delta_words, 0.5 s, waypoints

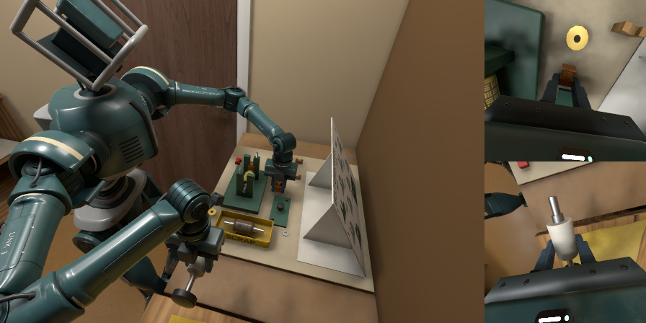R -88 539 303, 0 100 0, 96 0 -26, 39. L 148 681 686, 0 100 -1, 97 0 -25, 25. Base. Camera 715, 1 63 78, 100 -2 0

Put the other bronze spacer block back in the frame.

R up 1 tipaway 0 close 8 L left 1 up 28 close 10
